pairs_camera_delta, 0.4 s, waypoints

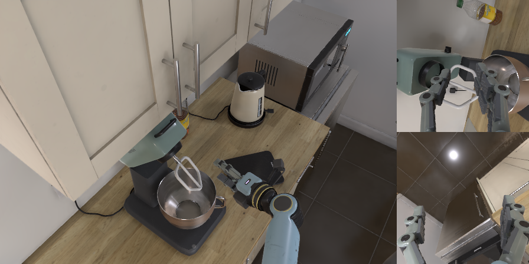R 739 -26 1143, 1 65 76, -98 17 -13, 104. L 62 100 925, -58 -35 73, 40 66 63, 40. Camera 1093, -1 -64 -76

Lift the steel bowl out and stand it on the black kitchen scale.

R: position x=+0 y=+0 z=+0 rotation rx=+0.0 ry=+0.0 rz=+0.0 | L: position x=+14 y=+64 z=+53 rotation rx=-4.0 ry=+24.4 rz=+3.2 grip=+4
